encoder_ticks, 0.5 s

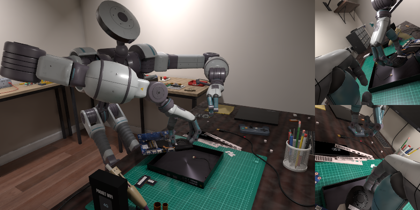R joints 145 43 -117 118 85 -35 17, 668 -16 836, 1 1 -100, 48 87 1, 51, tips 20 17 153, 30 86 154, 6 91 155. L joints 115 75 -84 126 85 -30 0, 660 181 883, 23 -29 -93, -58 73 -37, 7, tips 24 -39 133, 27 -77 135, 8 -55 93. Torso joints 284. Base. Camera 1281 -628 1273, -75 59 -31, 62 78 -3
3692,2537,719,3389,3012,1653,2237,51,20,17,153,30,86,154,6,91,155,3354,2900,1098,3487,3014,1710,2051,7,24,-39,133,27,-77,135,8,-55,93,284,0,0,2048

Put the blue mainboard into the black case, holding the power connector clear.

3722,2606,698,3436,2855,1582,2511,37,24,55,145,29,63,147,6,77,151,3365,2784,1079,3460,2902,1663,2170,6,24,-39,133,26,-77,135,8,-55,93,283,0,0,2048
